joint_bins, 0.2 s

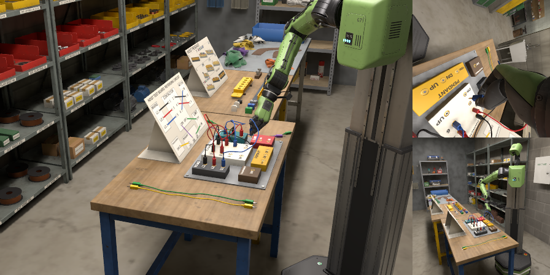R joints -56 56 125 -30 -5, 244 -343 945, 28 -47 -84, 63 75 -21, 2, tips 14 35 125, 16 57 126, 7 45 62, -10 44 55. Torso joints 888. Base. Camera 1401 1018 1676, -52 -76 -40, -83 56 1

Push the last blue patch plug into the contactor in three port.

133 138 115 153 130 0 128 128 128 128 128 128 128 128 128 128 128 128 128 128 128 128
